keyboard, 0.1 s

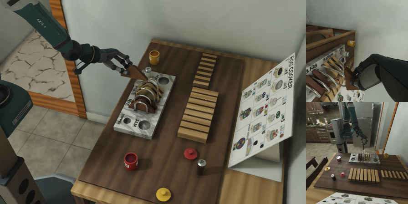R -107 870 980, 76 58 -29, 34 3 94, 10, tips 14 34 124, 21 59 126, 4 59 126. Base. Camera 1066, 0 73 68, 100 0 0

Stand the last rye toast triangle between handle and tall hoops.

> d1 f12 s1 x10
